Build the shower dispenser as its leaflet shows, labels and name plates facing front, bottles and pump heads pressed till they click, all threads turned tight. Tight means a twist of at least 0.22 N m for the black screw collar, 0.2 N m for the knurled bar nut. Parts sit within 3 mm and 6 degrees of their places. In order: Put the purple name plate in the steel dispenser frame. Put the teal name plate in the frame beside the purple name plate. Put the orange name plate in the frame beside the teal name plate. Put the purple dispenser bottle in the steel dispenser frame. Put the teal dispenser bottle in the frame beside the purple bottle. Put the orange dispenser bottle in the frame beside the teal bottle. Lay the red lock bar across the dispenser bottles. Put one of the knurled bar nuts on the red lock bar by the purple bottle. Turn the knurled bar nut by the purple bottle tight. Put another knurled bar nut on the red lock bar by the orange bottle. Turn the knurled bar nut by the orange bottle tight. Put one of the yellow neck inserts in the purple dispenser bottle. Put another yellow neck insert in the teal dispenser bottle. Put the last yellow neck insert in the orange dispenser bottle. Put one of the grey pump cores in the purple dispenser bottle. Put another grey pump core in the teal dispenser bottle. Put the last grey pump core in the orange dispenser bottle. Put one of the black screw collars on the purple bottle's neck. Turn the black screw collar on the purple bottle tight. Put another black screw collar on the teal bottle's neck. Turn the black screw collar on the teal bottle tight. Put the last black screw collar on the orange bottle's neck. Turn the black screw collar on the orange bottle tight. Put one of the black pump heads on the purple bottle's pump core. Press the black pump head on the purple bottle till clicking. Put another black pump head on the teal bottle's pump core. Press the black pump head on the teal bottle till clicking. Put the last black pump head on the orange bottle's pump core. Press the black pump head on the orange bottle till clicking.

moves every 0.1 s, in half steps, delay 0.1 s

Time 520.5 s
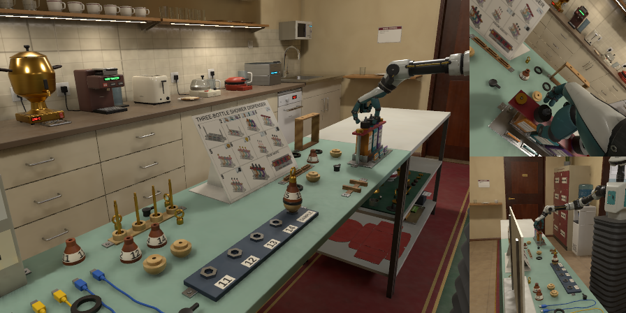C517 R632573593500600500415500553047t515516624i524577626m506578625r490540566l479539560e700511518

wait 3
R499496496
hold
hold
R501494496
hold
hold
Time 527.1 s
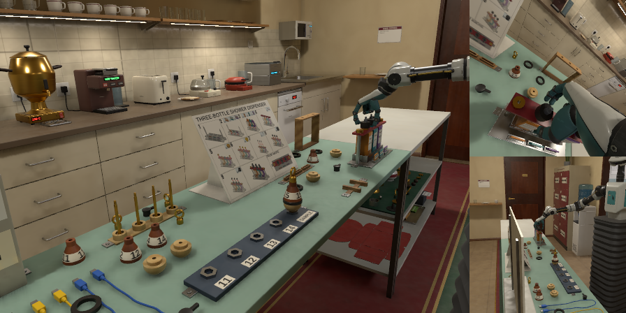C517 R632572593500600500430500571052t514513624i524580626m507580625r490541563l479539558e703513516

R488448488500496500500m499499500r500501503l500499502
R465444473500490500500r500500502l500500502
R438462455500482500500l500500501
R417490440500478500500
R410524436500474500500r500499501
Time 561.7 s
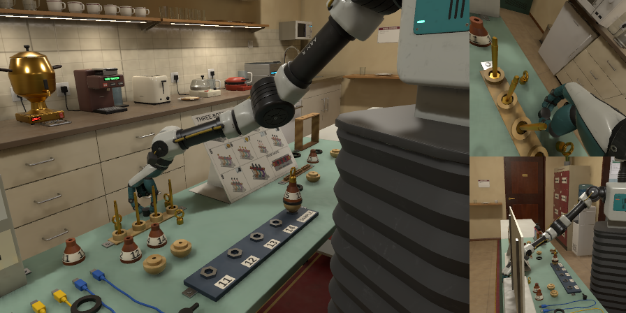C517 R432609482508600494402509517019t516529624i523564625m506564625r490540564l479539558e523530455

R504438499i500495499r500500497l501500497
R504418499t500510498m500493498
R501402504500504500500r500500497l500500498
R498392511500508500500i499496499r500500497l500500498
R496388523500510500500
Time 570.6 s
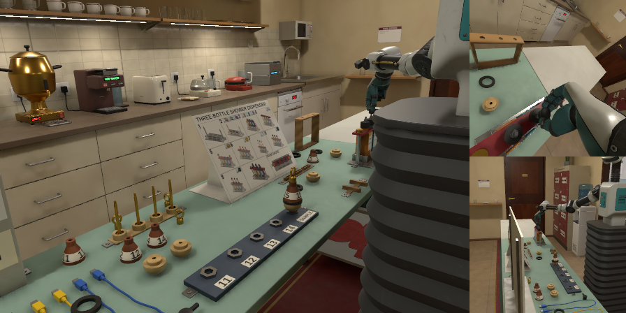C517 R642562606494600492514509599019t515529625i524563625m506563626r490543556l478542551e644509504

R499502494
hold
hold
hold
R501500494
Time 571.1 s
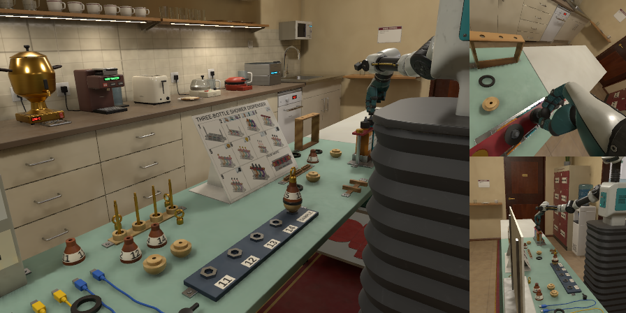C517 R642563606494600492514509599019t515529625i524563625m506563626r490543556l478542551e643509504

R501504494500502500500t500508498i500497499m500495498
Rt500507498i500498499m500496498r500500501l501500501
Rt500506499m500496499r500499502l501499502
hold
Rt500505499i500499500r500499502l500499502
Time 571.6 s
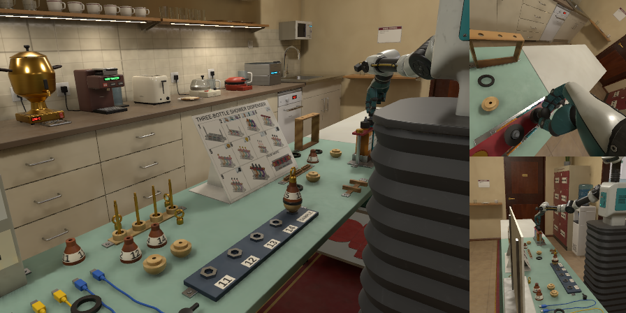C517 R642564606494600492515509598020t515529625i524564625m506563626r490542557l479541552e642509504

Rm500497499r500499502
Rl500500502
Rr500500502
Rt500502499i500499500m500498499r500500501
Rt500499500i500499500m500499500r500500499l500500499
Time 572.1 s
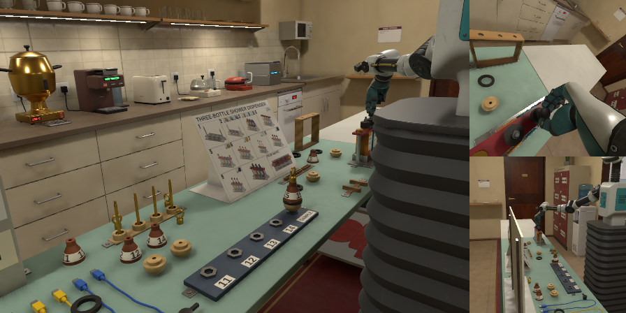C517 R642564606494600492515509598021t515528625i524564625m506564626r490542560l478541554e642509504

Rt500498500i500502500m500502500
Rt500496500i500505500m500504500
Rt500493500i500508500m500509500r500500501l500499501
Rt500495499i500504500m500506499r500500502l500500503
Rt500498499
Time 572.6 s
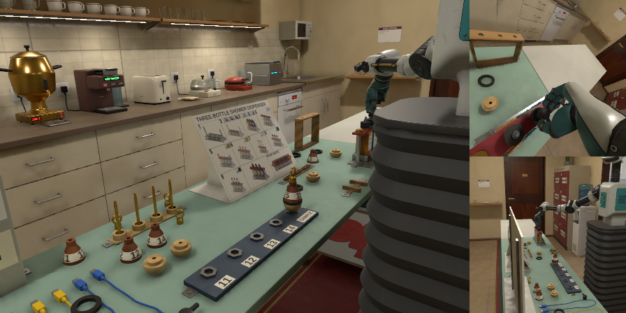C517 R642564606494600492515509598034t515522625i524571625m506571626r490541560l478540555e642509504

Ri499500500m500500499r500500502l500500503
R499492492t500501500r500500502
R499486492
R499480496505500495500r500500502l501500501
R500478498513500490500l501500501
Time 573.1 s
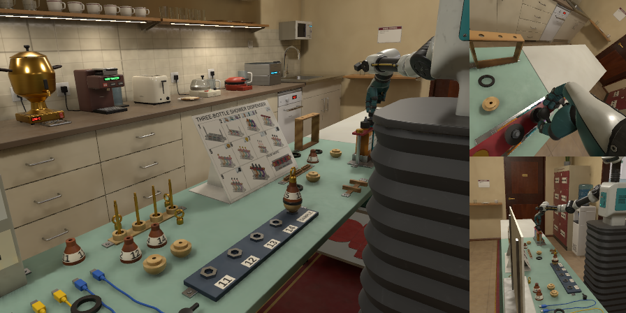C517 R642562606496600494515506599033t515522624i523570625m506571625r490541563l478540558e643509504

R496482501516490489500r500500502
R497488507511476494500l500500501
R498492511504464497500r500499502l500499501
R498494514500460500500
R501494516500468500500
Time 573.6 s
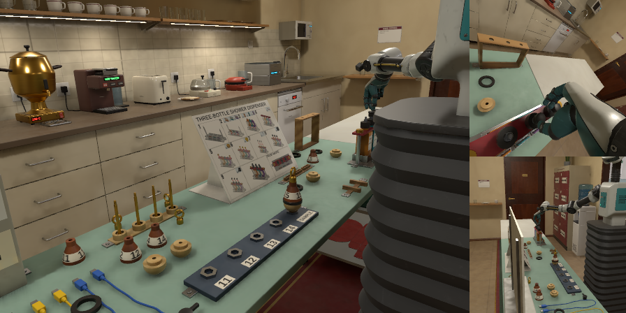C517 R642561609501600500495500600033t515522624i523570625m506571625r490540566l478539559e644508504

R500496514
R494498503500494500500e440430530
Re470460515
R496496488
hold
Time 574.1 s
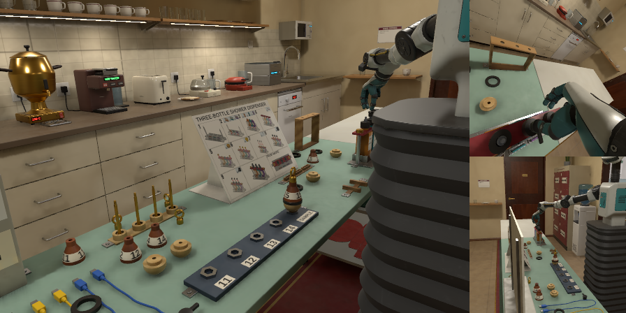C517 R641561612500600500487500599033t515522624i523570625m506571625r490540566l478539559e633496510

hold
hold
hold
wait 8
R500498488
R500502488e507508493
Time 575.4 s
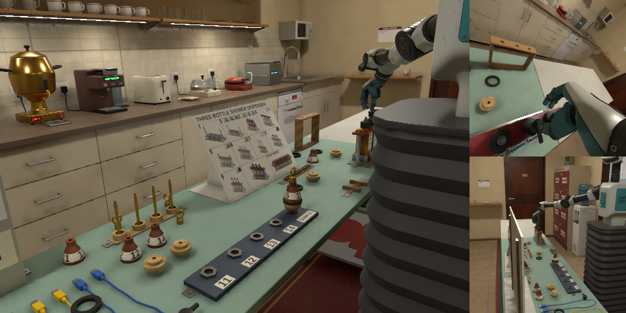C517 R641561612500600500487500599033t515522624i523570625m506571625r490540566l478539559e633496510

R500502488e507510493
hold
hold
hold
R499484492e526526486
R498468490e542538483
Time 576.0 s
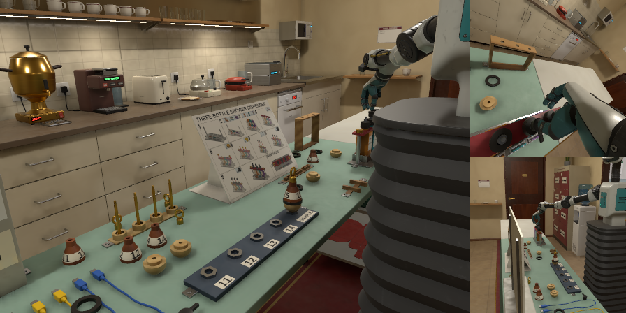C517 R641562612500600500487500599032t515523624i523570625m506571625r490540566l478539559e635499509

R498476490e526522488
R498500490
R496516490
R497512492
R499502492
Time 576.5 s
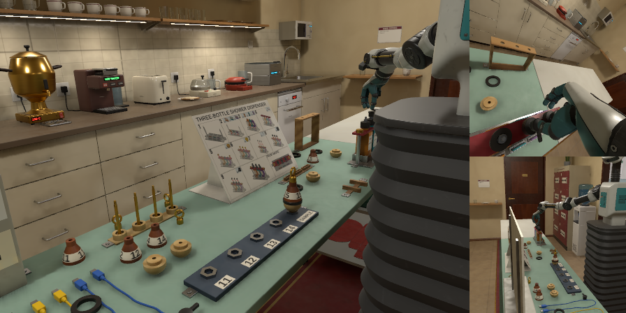C517 R641562612500600500487500599033t515523624i523570625m506571625r490540566l478539559e636500509

hold
hold
R500500490
R498504490e485478507
R496506490e483476507
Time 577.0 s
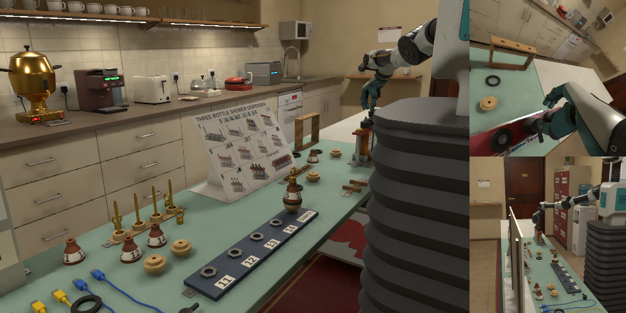C517 R641562612500600500487500599033t516523624i523570625m506571625r490540566l478539559e634497510

hold
hold
Rt500499501
hold
R503498493e515518490
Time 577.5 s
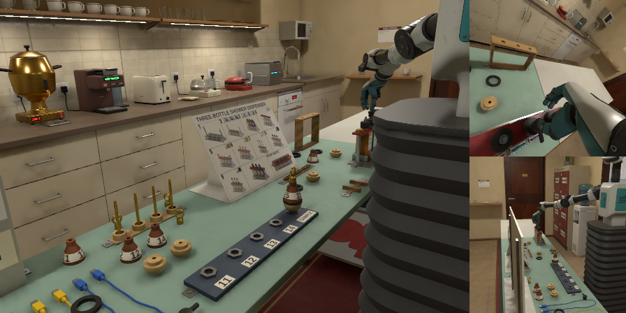C517 R641562612500600500487500599033t515523624i523570625m506571625r490540566l478539559e632495511

R501486492e538546482
R499474492e547546478
hold
R503496491
R501514492
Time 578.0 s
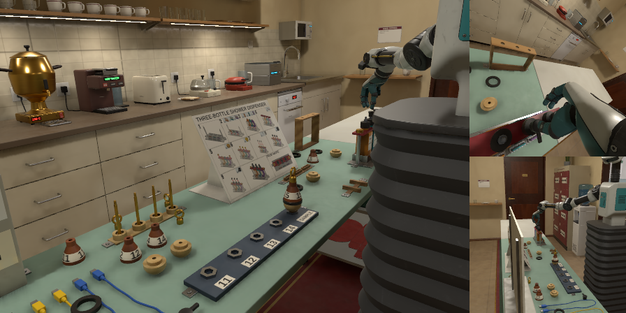C517 R641559612500600500487500599033t515522625i523570625m506571625r490540566l478539559e639502508

R499514492e464458516
R497504492e477468510
Rt500501499e490486504
hold
hold
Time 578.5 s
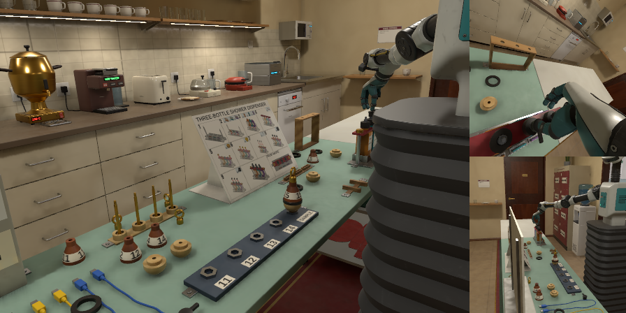C517 R641562612500600500487500599033t514522624i523570625m506571625r490540566l478539559e633496510

Rt501501500
hold
hold
R496502490e498496500
hold
hold
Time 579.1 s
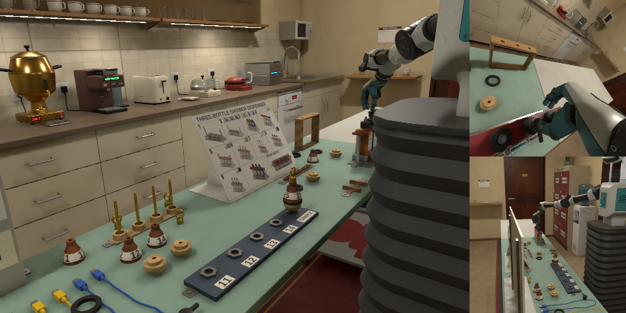C517 R641562612500600500487500599033t514523624i523570625m506571625r490540566l478539559e633495511

hold
R501488494t502501500e526534486
R499476492e545552476
R498470490
R498486490t499500500
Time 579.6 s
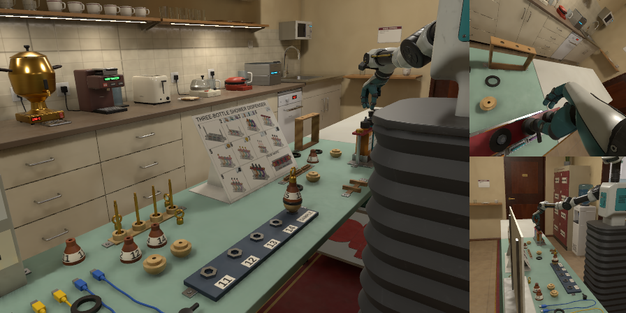C517 R641559612501600500487501599032t516523624i523570625m506571625r490540566l478539559e639503508

R499508492
R497516492
R496510490
hold
hold
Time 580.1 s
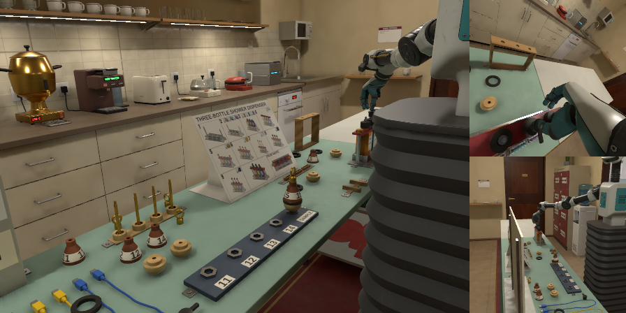C517 R641562612500600500487500599032t515523624i523570625m506571625r490540566l478539559e636500509

hold
hold
Rt500499500
R499496492t500498501
Re508510497
Re517528493
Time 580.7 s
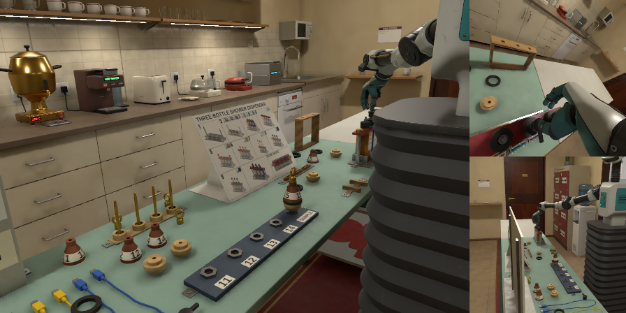C517 R641561612500600500487500599033t515523624i523570625m506571625r490540566l478539559e636500509

R500496490e525540492
Re525540492
Rt500498500e525540494
Re522540496
R499494494e520540499
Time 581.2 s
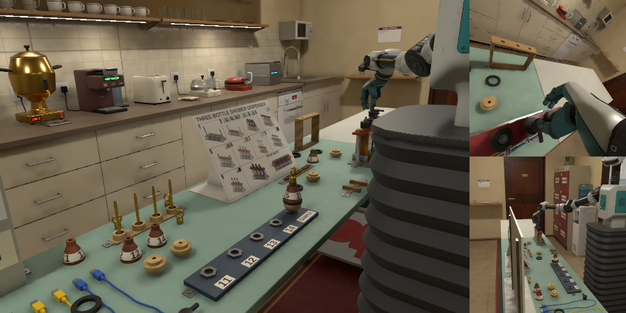C517 R641562612500600500487500599032t515524624i523570625m506571625r490540566l478539559e642510507

Rt500497500e518540501
Re516538501
Re515536504
R499494494t500498501e513530504
R499496494e509528505
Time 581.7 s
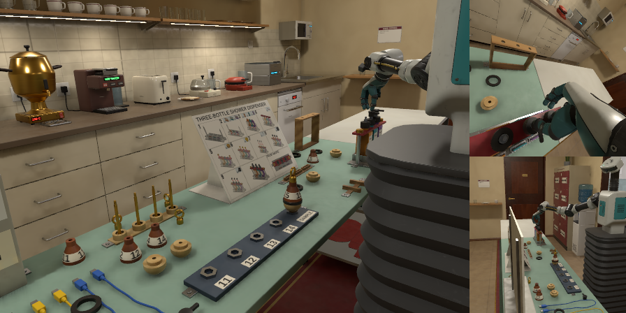C517 R641562612500600500487500599034t515522624i523570625m506571625r490540566l478539559e647521507

Re507522505
Re503518504
hold
R501498496e498506502
Rt500499500
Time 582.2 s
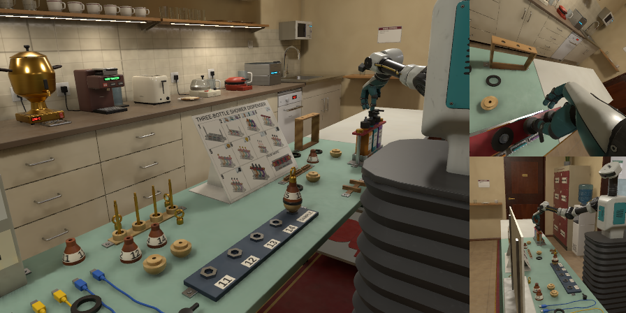C517 R641561611500600500487500599034t515522625i523570625m506571625r490540566l478539559e648525508

Rt500501499
hold
hold
hold
hold
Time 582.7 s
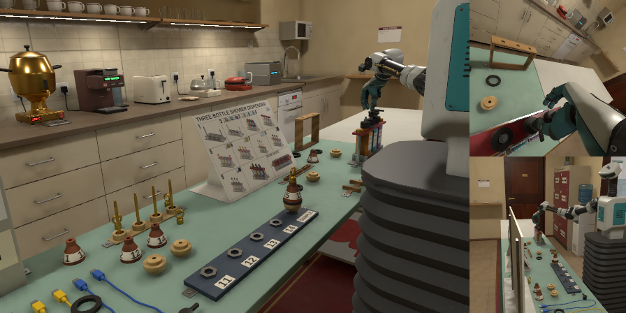C517 R641562612500600500487500599033t515522624i523570625m506571625r490540566l478539559e649525508

Rt500501500
R499498494
R499502494
R499504494
R499498496
R499492496t500501501
R500492498502498500500
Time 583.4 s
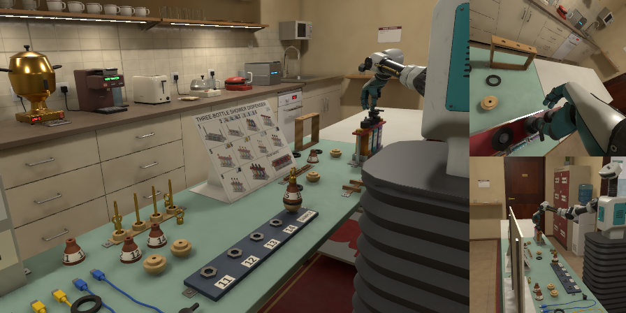C517 R641562611500600500487501599033t515523624i523570625m506571625r490540566l478539559e648525508

R500492498
R500494498
R499496496t500499499
hold
hold
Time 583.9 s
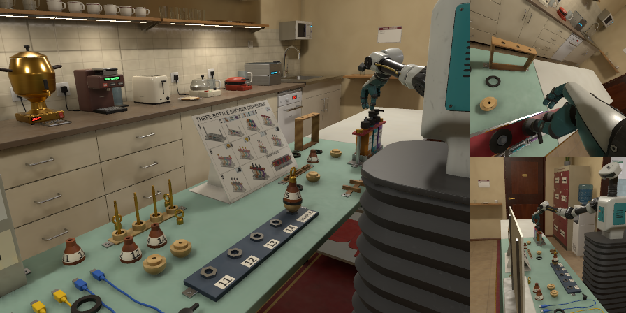C517 R641561612500600500486500599033t515522624i523570625m506571625r490540566l478539559e648525508

hold
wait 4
R505496479500502500500t500499500i500502500m500501500
R508494460
R505498455500500500500
R501504469
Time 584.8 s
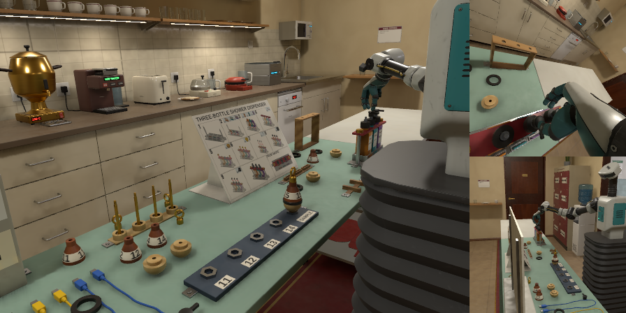C517 R642561608501600501487500599035t515522624i523572625m506572625r490540566l478539559e660525504

R498512486
R497514496
R498512498
R499504496
hold
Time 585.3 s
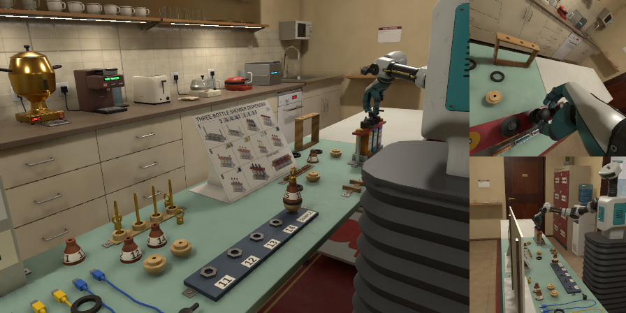C517 R641565606500600500487500599036t515522624i523572625m506572625r490540566l478539559e661526503

hold
hold
R499496496t500504500i500496500m500496500
hold
Rt500504500i500496500m500496500
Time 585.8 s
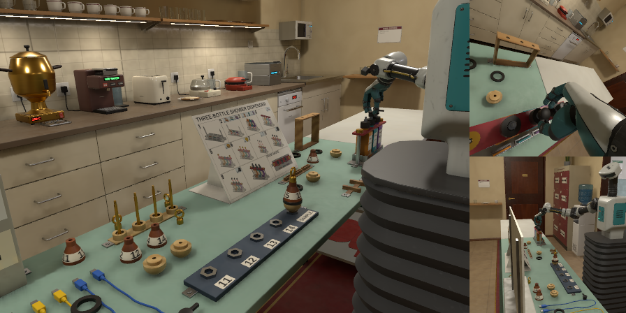C517 R642564606500600500487500599032t515523624i523570625m506570625r490540566l478539559e662526503

Rt500503500i500496500m500496500
Rt500503500i500496500m500496500
Rt500503500i500496500m500496500
Rt500503500i500495500m500496500
Rt500498500m500495500
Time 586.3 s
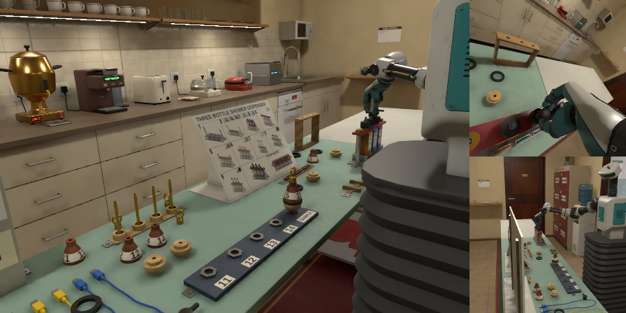C517 R642565606500600500487500599022t515527624i523564625m506565625r490540566l478539559e662526503

Rm500501500
Rt500505499i500499499m500499499r500500499
Rr500500497l501501498
hold
R499494496i500498500r500500497l501500497
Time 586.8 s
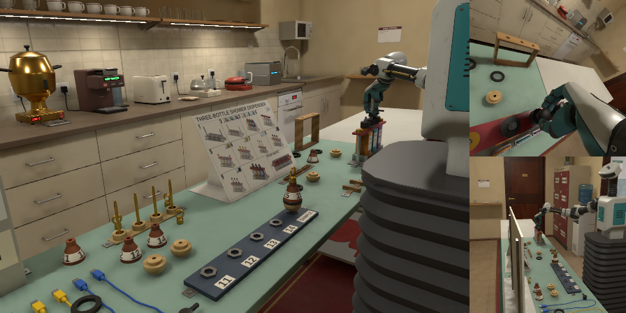C517 R642565606500600500487500599021t515528624i524563625m506564625r491540563l479540558e662526503

R499494496500492500500l500500498
R499494496500484500500r499501498l500500498
hold
hold
hold
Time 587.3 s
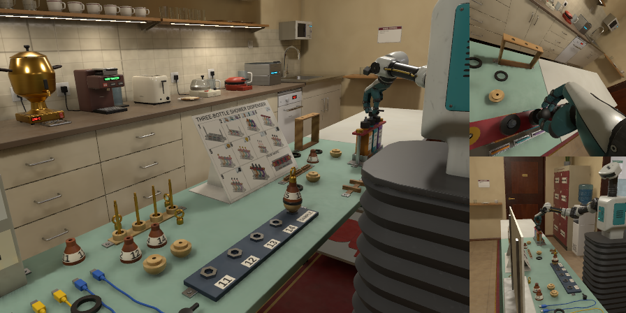C517 R642564606500600500480500598020t515528624i524563625m506564625r490541561l479540555e662525503

hold
hold
R499498496
R499498496500498500500
hold
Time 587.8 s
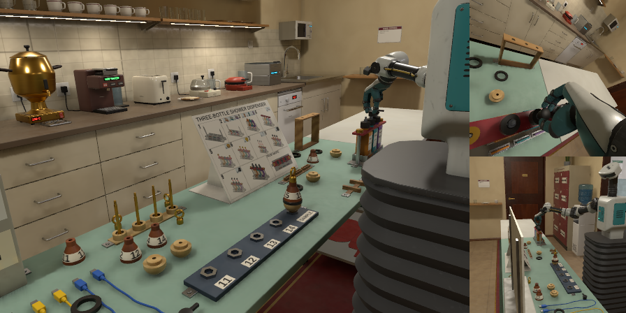C517 R642564606500600500480500598020t515527624i524563625m506564625r490541561l479540555e661525503

hold
hold
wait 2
Rt500502500i500499500m500499500
Rt501500500i500499500m500499500
Rt500498500i500502500m500502500
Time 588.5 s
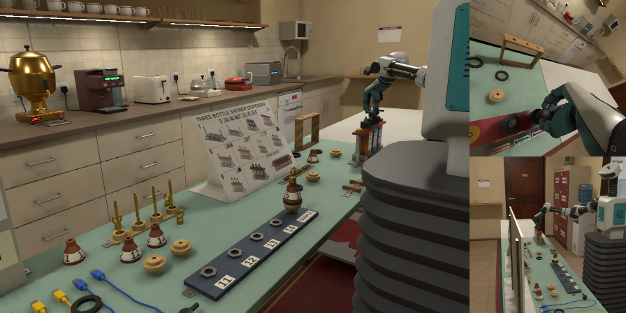C517 R641564606500600500479500598021t515527624i524563626m506564625r490541561l479540555e661525503

Rt500496500i500505500m500505500
Rt500495500i500509500m500507500r500500501l500500501
Rt500497500i500507500r500500502l500500502
Rt500499500i500503500l500499502
Rr500500502l501499502
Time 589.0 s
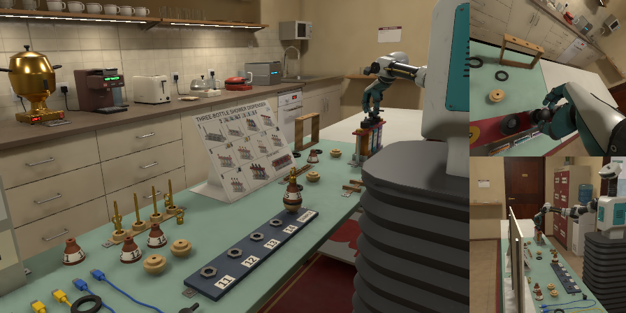C517 R641564606500600500479500598034t515522624i524571626m506571625r490541563l479539558e661525503

R499492494t500501500r500500502l500500502
R501488494r500500502
R501482496502506500500r500500502l500500501
R500480500500514500500
R500482510500514500500r500499501
R497488521
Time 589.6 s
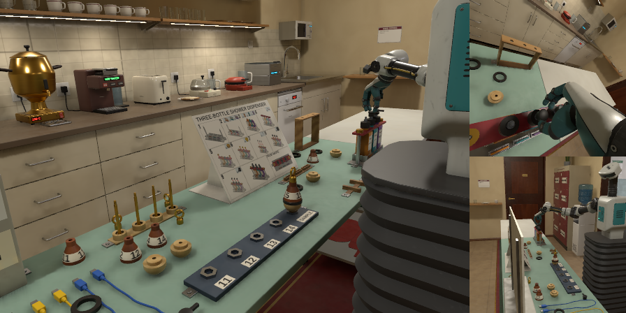C517 R642561607500600500485500599033t515523624i524571626m506571625r490541566l478539559e659525504

R496494525
R493498517
R495500509
hold
R501496496
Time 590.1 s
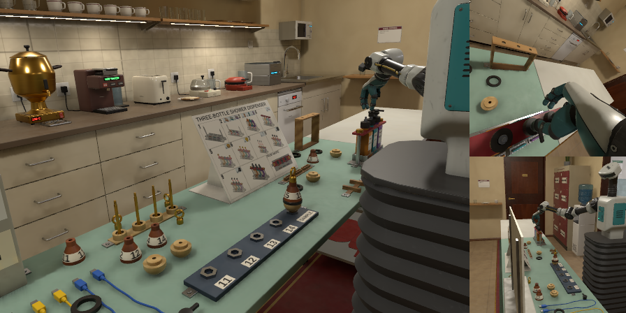C517 R641562612500600500486500599033t515523624i524571626m506571625r490540566l478539559e647525508

hold
hold
hold
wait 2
R501502494
R501508494
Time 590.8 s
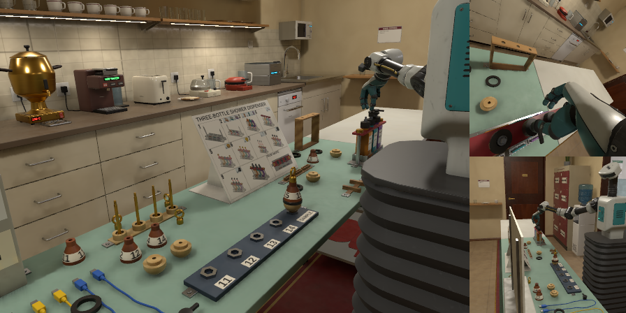C517 R641562612500600500486500599033t515523624i524571626m506571625r490540566l478539559e647525508

R499514494
R499522496
R499526496
R500530498t499499500
R498530498
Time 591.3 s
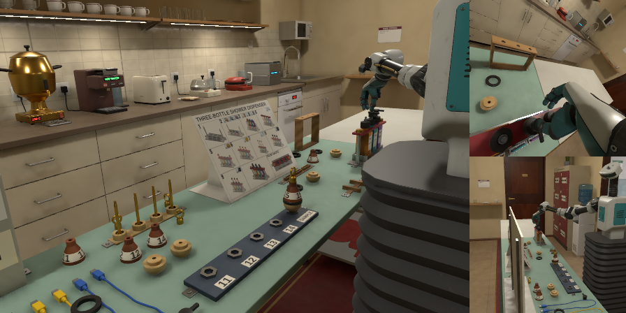C517 R641562612500600501486499599031t516524624i524571626m506571625r490540566l478539559e646525509

Rt498498501
hold
Rt497497502
Rt497496502
R496518501t496492502i500504500m500503500
R496498499t496491501
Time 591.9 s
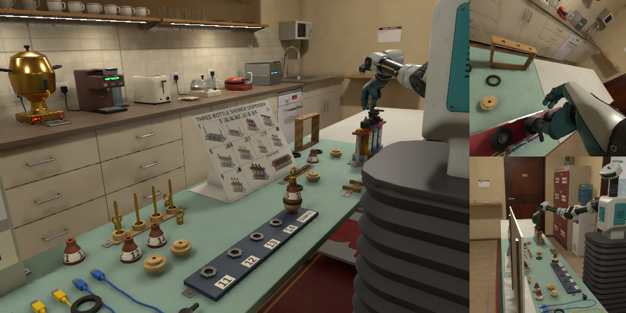C517 R641562612500600500486500599032t516525624i524571626m506572625r490540566l478539559e645524509

R489476494502494500500t496490501m500503500
R474450480502482500500t497489501
R455440461504470499500t500497500
R438462441502464500500t502503499
R429488435500460500500t502505499
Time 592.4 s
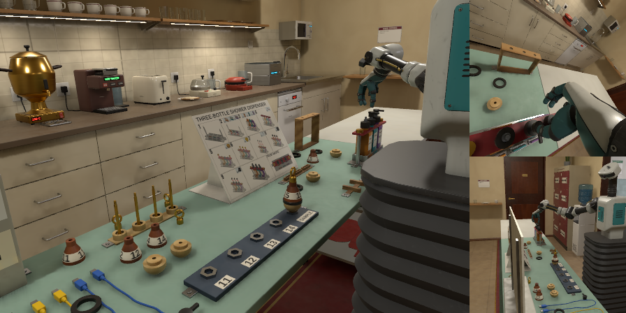C517 R635555608501600501473500596044t513515625i524575626m506574625r490540566l478539559e656524506

R427500439500460500500
R430502443498458502500
R432504444498460502500
R432500444498460502500
R434500444500460500500
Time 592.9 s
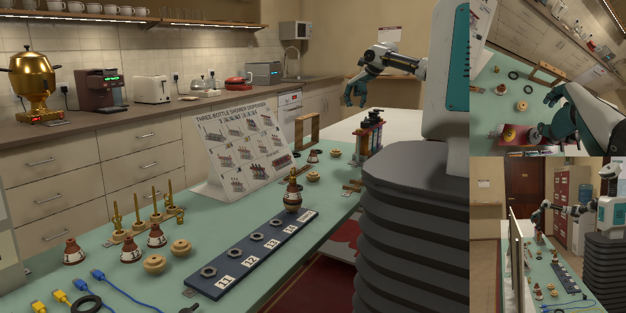C517 R616556592501600500439500579040t514519624i524574626m506575625r490540566l478539559e666522502

R434498444500460500500
R434500444500458502500
R432500444498460502500
R430502444498460500500
R430500443500462500500
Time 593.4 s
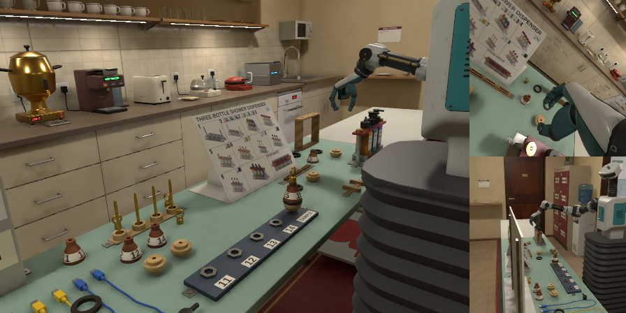C517 R601556580500600500418500557040t514519624i524574626m506575625r490540566l478539559e664525502

R430500443500462500500
R437500447500468500500
R444500454500474500500
R463498470500484500500
R483498483
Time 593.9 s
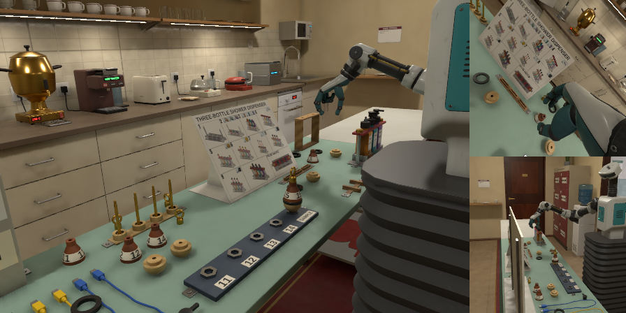C517 R585557568501600501405500531040t514519624i524575626m506575625r490540566l478539559e655533502

hold
hold
hold
R500496498
hold
